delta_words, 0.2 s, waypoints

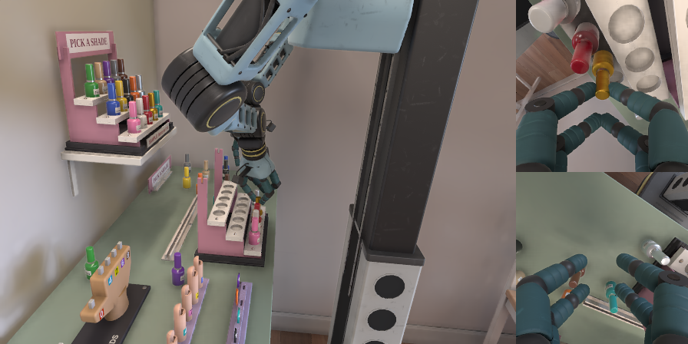R -15 391 1032, 0 100 0, 44 0 -90, 29, tips 18 -23 131, 19 22 131, -19 22 131, -19 -22 131. L 33 405 847, 19 94 29, -83 0 56, 8, tips 19 12 130, 19 -12 130, -19 -6 128, -19 5 128. Base. Camera 511, 2 37 93, 100 -6 0

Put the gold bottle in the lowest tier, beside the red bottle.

R left 19 down 2 near 12 tipnear 4 cw 4 tipleft 2 close 1t500499500i500500500m500500500r500500500 L right 0 close 8t501500500i500501500m500499500r500499500 B500500500
